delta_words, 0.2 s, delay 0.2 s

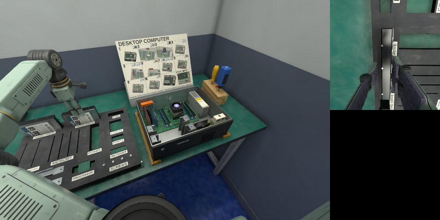R -416 435 450, 0 100 0, 37 0 -93, 26. Base. Camera 513, 0 69 72, 100 0 0

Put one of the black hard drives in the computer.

R up 11 tipaway 0 close 16 B500500500
